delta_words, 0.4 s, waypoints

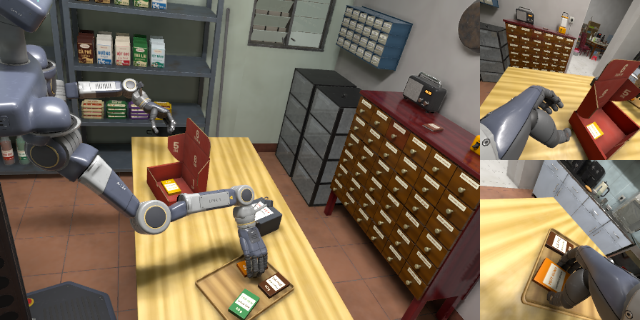R 175 888 832, 0 100 0, 52 0 -85, 52, tips 15 11 125, 21 78 126, 4 78 126, -12 77 122, -27 87 110. L -222 728 1385, 30 64 -71, -92 0 -39, 45, tips 15 -17 124, 21 -76 125, 4 -77 125, -13 -77 122, -27 -79 109. Base. Camera 1727, 8 51 86, 99 -15 0

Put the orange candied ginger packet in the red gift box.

R right 0 close 17t500510499i500497499m500497499r499501500l499503499 L right 0 open 1t500500500i500500500r500500500l500500500 B500500500
